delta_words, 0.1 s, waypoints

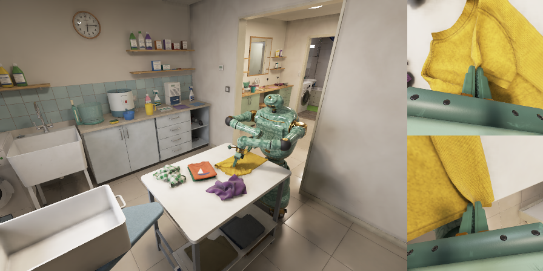R 401 811 1527, -24 93 29, -57 -38 73, 2. L 228 802 1261, -30 95 -8, 29 17 94, 3. Base. Camera 1637, -1 40 92, 100 2 0

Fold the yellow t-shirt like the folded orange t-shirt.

R right 4 away 2 tipaway 1 open 10 L down 2 tipaway 0 open 10 B500500500
